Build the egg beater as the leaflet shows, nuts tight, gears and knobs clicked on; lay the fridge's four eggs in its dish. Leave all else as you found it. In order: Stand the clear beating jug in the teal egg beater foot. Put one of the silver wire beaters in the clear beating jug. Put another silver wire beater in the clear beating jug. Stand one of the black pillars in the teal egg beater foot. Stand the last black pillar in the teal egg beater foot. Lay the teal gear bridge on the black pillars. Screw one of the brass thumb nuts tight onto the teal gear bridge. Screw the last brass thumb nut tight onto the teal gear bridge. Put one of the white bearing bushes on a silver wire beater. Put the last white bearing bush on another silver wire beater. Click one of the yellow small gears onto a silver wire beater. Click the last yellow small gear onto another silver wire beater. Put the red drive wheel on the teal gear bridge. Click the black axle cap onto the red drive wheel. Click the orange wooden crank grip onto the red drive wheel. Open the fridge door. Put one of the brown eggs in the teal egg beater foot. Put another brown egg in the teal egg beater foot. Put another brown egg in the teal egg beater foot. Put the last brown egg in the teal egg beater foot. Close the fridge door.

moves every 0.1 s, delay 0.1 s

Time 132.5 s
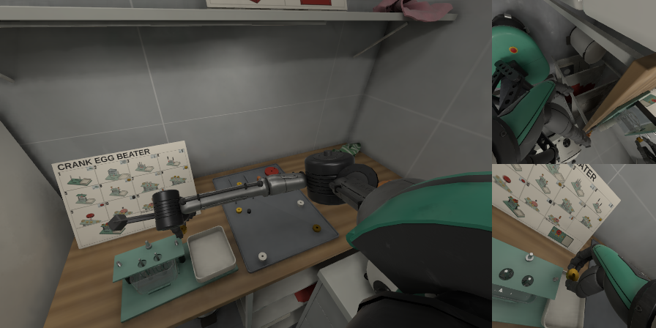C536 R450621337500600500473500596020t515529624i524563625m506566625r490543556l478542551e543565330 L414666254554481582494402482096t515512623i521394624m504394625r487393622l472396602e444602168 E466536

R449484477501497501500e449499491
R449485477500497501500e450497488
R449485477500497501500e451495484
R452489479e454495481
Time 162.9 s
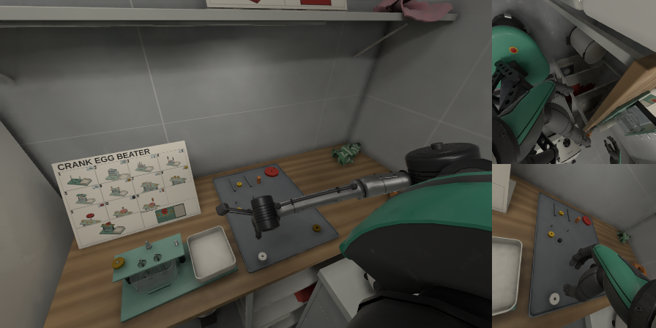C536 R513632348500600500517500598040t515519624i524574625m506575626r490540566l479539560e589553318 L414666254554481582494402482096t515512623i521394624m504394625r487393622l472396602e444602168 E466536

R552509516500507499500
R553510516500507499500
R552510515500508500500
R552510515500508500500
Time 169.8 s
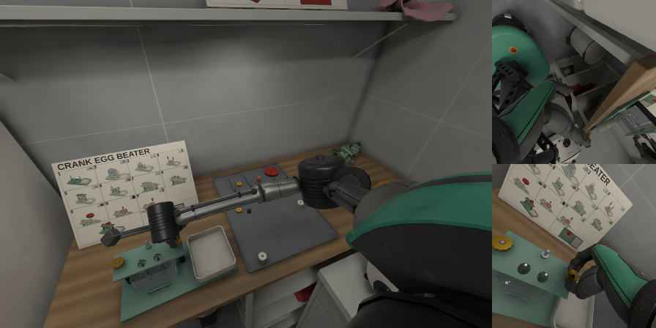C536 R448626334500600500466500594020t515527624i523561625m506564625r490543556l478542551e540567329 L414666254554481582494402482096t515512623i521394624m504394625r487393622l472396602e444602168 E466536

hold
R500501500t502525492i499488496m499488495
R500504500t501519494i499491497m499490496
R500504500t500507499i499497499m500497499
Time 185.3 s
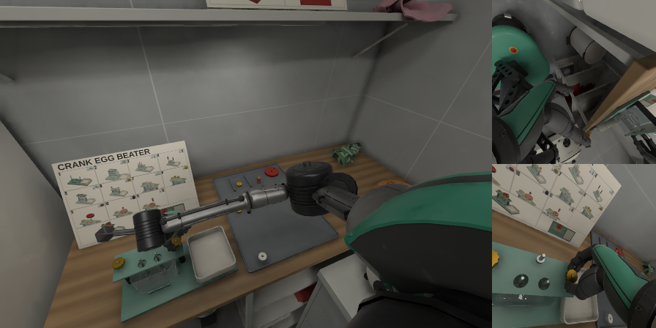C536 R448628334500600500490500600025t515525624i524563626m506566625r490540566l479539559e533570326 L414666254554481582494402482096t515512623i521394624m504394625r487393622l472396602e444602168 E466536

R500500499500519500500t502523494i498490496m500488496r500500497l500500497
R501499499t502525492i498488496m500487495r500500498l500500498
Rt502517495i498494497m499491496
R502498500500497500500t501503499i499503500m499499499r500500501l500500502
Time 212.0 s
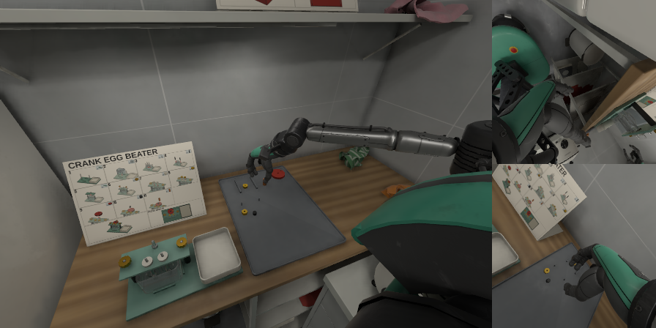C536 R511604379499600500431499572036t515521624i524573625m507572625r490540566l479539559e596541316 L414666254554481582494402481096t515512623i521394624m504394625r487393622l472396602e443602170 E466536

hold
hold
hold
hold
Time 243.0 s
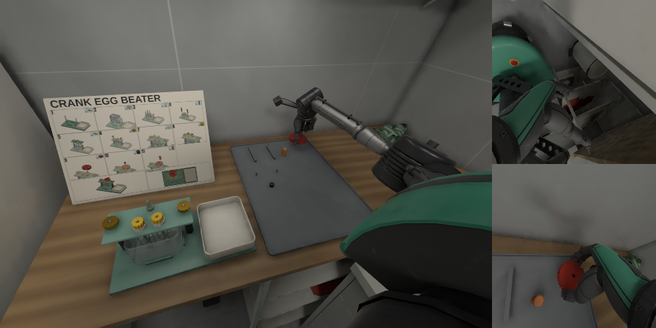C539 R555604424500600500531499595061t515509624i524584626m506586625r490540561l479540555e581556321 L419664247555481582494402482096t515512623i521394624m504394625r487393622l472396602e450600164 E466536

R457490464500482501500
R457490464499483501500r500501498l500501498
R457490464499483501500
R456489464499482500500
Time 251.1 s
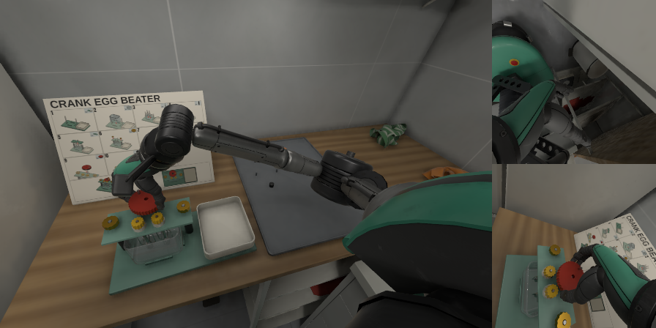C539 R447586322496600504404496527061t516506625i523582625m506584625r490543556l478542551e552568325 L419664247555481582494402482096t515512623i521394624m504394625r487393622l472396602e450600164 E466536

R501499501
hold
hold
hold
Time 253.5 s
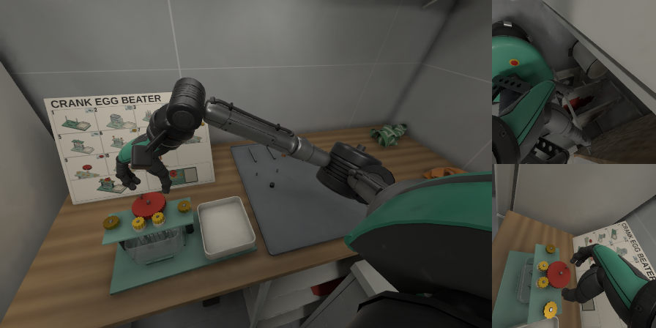C539 R452577325496600504402496519056t515511624i524581625m507582625r490540566l479539560e555564327 L419664247554481582494402482096t515512623i521394624m504394625r487393622l472396602e451600164 E466536

R545517527499488499500t500509500i500495500m500495500
R544517526500488499500t500502500i500496500m500496500e545488488
R543517526500489499500t500503500
R543516526499489499500t501508498i499495499m499495498r500500499l500500499
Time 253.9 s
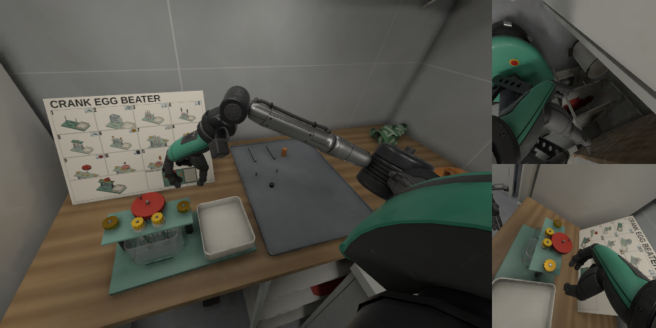C539 R471585337497600503400497499036t515521624i524571625m507572625r490540566l479539560e574561323 L419664247555481582494402482096t515512623i521394624m504394625r487393622l472396602e450600164 E466536

R543517526499488499500t500501500i499500500m500499500r499500500
R544516526500488499500t500500501i500501500r499500500
R544517526500488499500t500498501r500500501
R543517526500488499500
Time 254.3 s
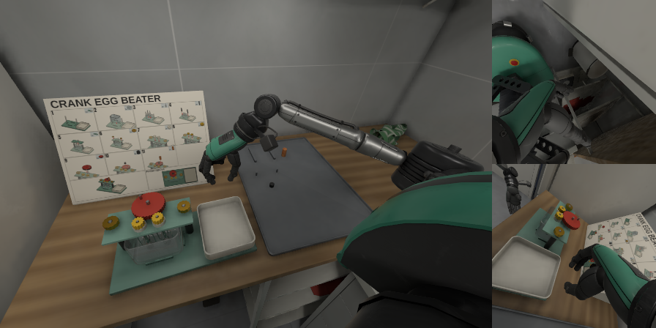C539 R490592348498600502401498483032t515523625i523570625m507570625r490540566l479539559e587556317 L419664247555481582494402482096t515512623i521394624m504394625r487393622l472396602e450600164 E466536

R543517527500488499500
R543516526499488498500
R543516526499488498500
R541516525500488499500l500500501
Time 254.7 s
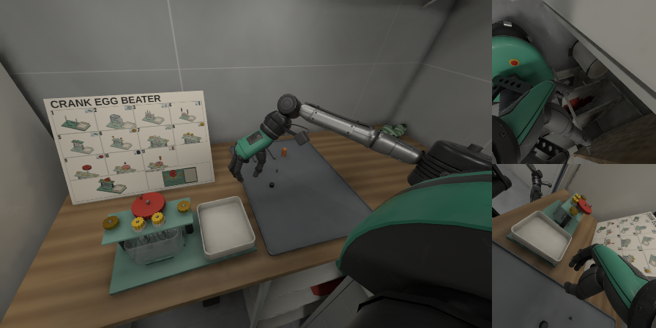C539 R508599359499600500406499467032t515523625i524570625m507570625r490540567l479539559e592553314 L419664247555481582494402482096t515512623i521394624m504394625r487393622l472396602e450600164 E466536

R539515523500489499500
R532512519500491499500r500500499
R524509515500493499500
R514505508
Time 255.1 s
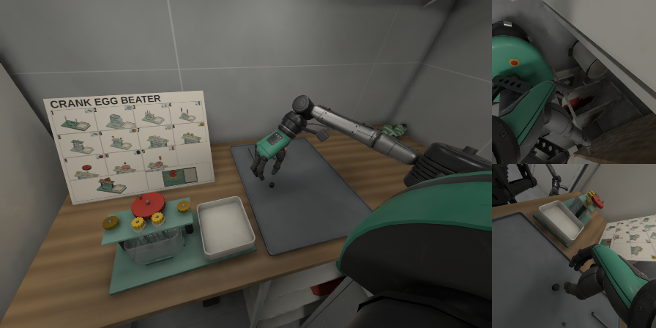C539 R523604368499600500411499453032t515524625i524570625m507570625r490540566l478539560e591555315 L419664247555481582494402482096t515512623i521394624m504394625r487393622l472396602e450600164 E466536

R506502503
hold
hold
hold
R501506500
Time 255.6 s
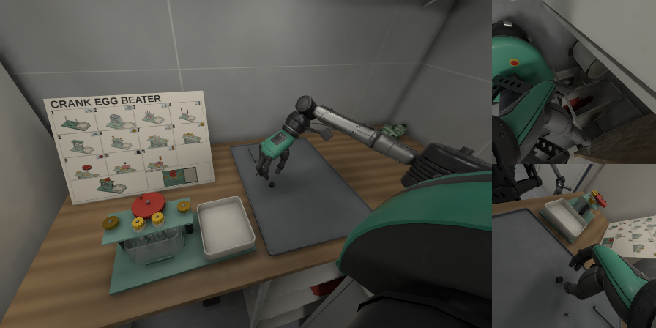C539 R525605369499600500412500452032t515524625i524570625m507570625r490540566l478539560e590555315 L419664247555481582494402482096t515512623i521394624m504394625r487393622l472396602e450600164 E466536

R503512499
R504518499
R504521499
R503521499
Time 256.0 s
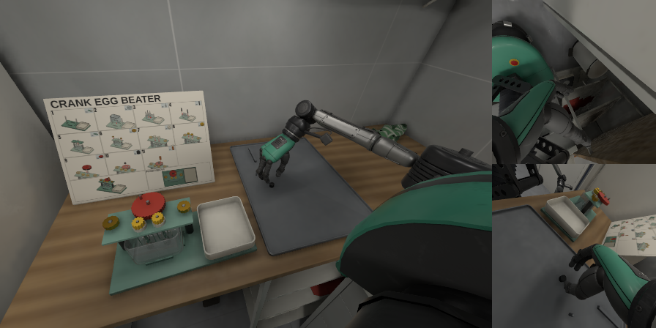C539 R526610369500600500412500452032t515524625i524570625m507570625r490540566l478539560e590556315 L419664247555481582494402482096t515512623i521394624m504394625r487393622l472396602e450600164 E466536

R501518500t500503500i500498500m500497500e499502501
R500511500t500505500i500496500m500495500
R500505500t500505500i500496500m500495500
Rt499505500i500496500m500495500
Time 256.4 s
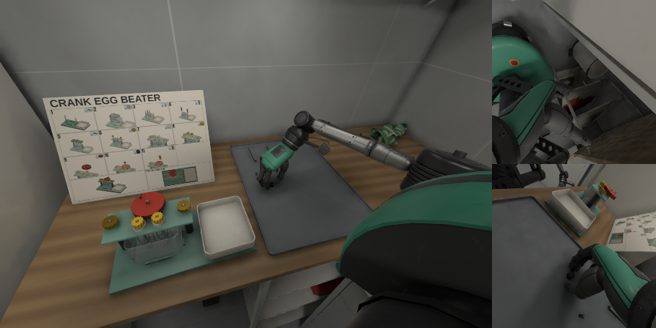C540 R527617369500600500412500452027t516526625i524568625m507568625r490540566l478539560e590557314 L419664247555481582494402482096t515512623i521394624m504394625r487393622l472396602e450600163 E466536

R500503500500499500500t499505500i500496500m500495500
R500504500t500506500i500496500m500495500
Rt500506499i500496500m500495500
Rt500507499i500496500m500495500
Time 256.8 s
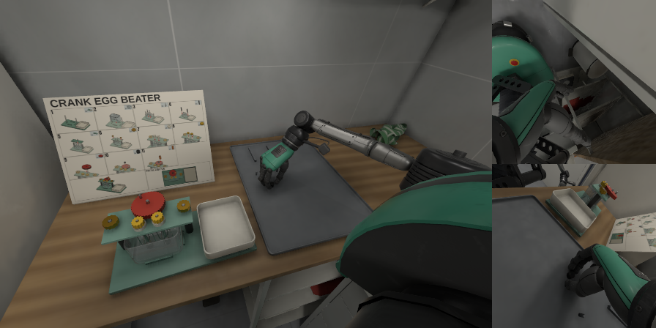C539 R527617369500600501413500451019t515528625i524563625m507561625r490540566l478539560e590557315 L419664247555481582494402482096t515512623i521394624m504394625r487393622l472396602e450600164 E466536

Rt500508499i500495500m500495500
Ri500495500m500495500
Rt500501500i500495500m500499500
R500502499t500503499i500499500m500498499
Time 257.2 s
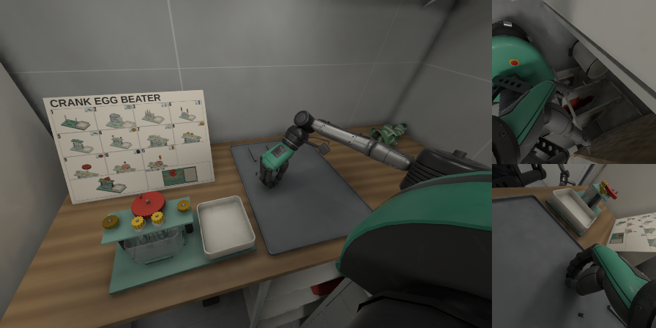C539 R527617369500600501413500451011t516532625i524559625m507557626r490540566l478539560e590557315 L419664247555481582494402482096t515512623i521394624m504394625r487393622l472396602e450600164 E466536

R500492500t500511497i499497499m499496498r500500499l501500499
R498479499t501517495i499495498m499493497r500500497l501500497
R490467495t502520494i498492497m499491496
R480465488t501517494r500500497l501500497
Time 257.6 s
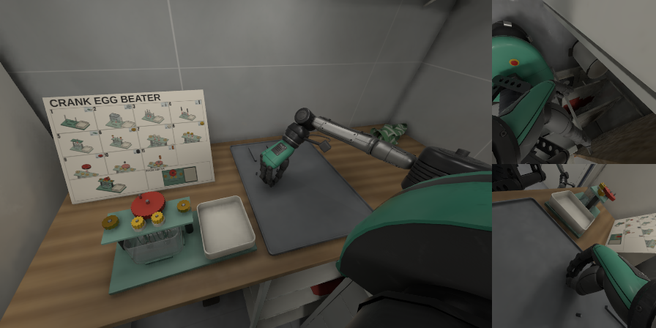C540 R527613369500600500413500451007t516534624i524557626m506556626r490540565l479539559e591556314 L419664247555481582494402482096t515512623i521394624m504394625r487393622l472396602e450600163 E466536

R468471481t501517494i498491496m500490495r500500497l501500497
R458479477i498490496
R453484475r500500497l500500498
R453484474
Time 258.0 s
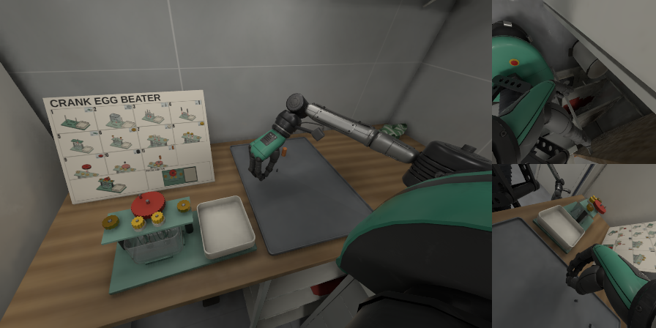C540 R515601362500600500413500451006t516535624i524557625m507555625r490540561l479539555e590555316 L419664247555481582494402482096t515512623i521394624m504394625r487393622l472396602e450600163 E466536

R454484474t500517494i498491497m498491496r500501497l500500498
R454484474
R453484474e476507511
R453484474r499501499l500501499
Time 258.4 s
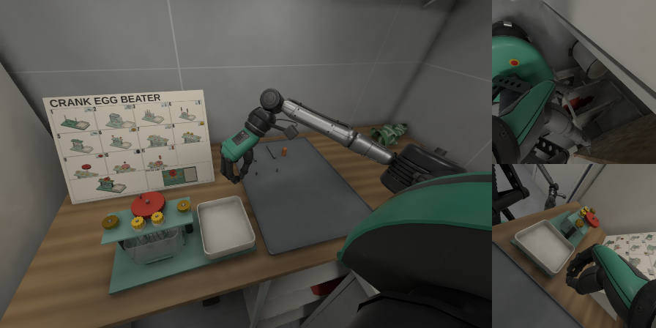C540 R495594351500600500413500451006t516535624i524557625m506554625r490540558l479539553e582559319 L419664247555481582494402482096t515512623i521394624m504394625r487393622l472396602e450600163 E466536

R454484474
R454485474
R454484474t499517494r500501499l500501499
R453484474
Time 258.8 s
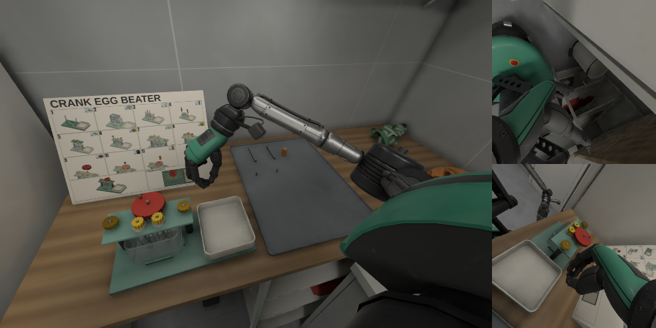C539 R478589341500600500413500451005t516535624i524557625m505554625r490541557l478540552e569562324 L419664247555481582494402482096t515512623i521394624m504394625r487393622l472396602e450600164 E466536

R453484474
R454484474
R458486476
R464490479
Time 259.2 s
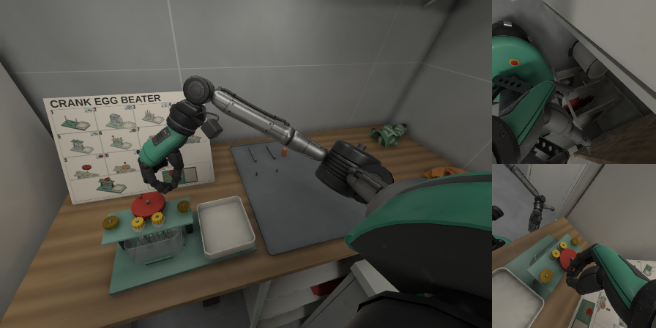C539 R456582329500600500413500451005t516535624i524557625m505554625r490542556l478541551e552563327 L419664247554481582494402482096t515512623i521394624m504394625r487393622l472396602e450600163 E466536

R477499487
R489508494e495501500
R498509499
hold
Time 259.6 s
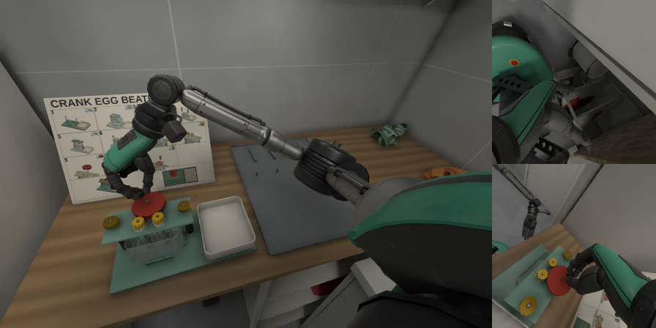C539 R446581323500600500413500451005t516535624i524557625m505554625r490542556l478541551e543563328 L419664247554481582494402482096t515512623i521394624m504394625r487393622l472396602e451600164 E466536

hold
hold
hold
R504502499
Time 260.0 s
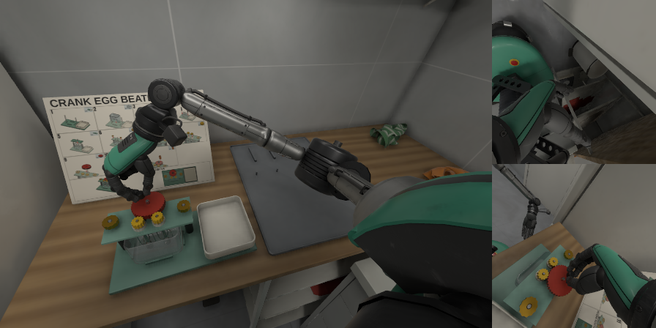C540 R446582323500600500413500451005t516535624i524557625m505554625r490542556l478541551e543563328 L419664247555481582494402482096t515512623i521394624m504394625r487393622l472396602e451600163 E466536

R508504499t499516494i498490496r500501499l500501500
R508504499
R505503500
R501504500
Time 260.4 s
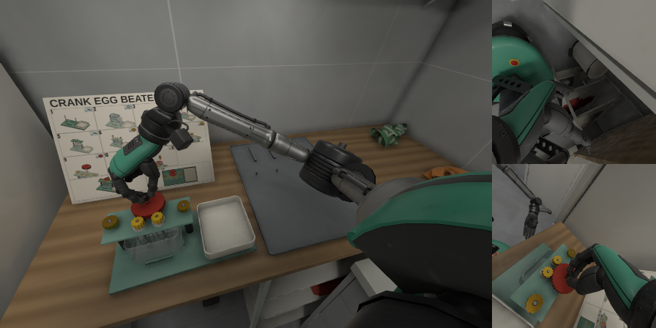C540 R448583322500600500413500451005t515535624i524556625m505554625r490543556l478542551e545564327 L419664247555481582494402482096t515512623i521394624m504394625r487393622l472396602e450600163 E466536

R499505500
R498505500
R499504501
R500503500
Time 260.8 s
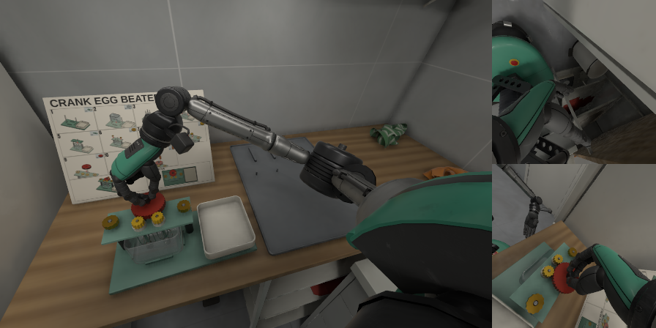C540 R448585323500600500413500451005t515535624i524556625m505554625r490543556l478542551e546564327 L419664247555481582494402482096t515512623i521394624m504394625r487393622l472396602e451600163 E466536

hold
hold
hold
R501500500t500509497i499495498m500496498
R501501500t500501500i500499500m500499500
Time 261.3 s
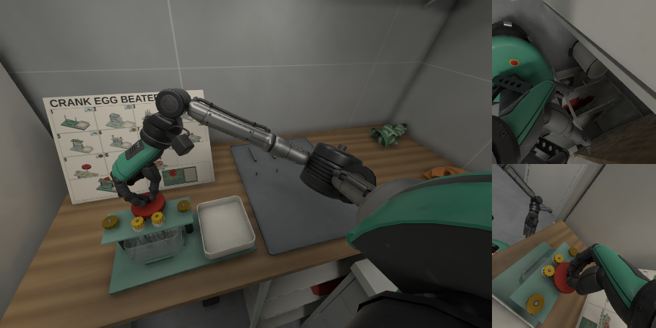C540 R448586323500600500413500451006t515535624i524556625m505555625r490543556l478542551e546565327 L419664247555481582494402482096t515512623i521394624m504394625r487393622l472396602e451600163 E466536

R501502500t500499500i500501500m500501500
Rt500499500i500502500m500501500
R500500500t500499500i500502500m500502500
Rt500498500i500503500m500503500
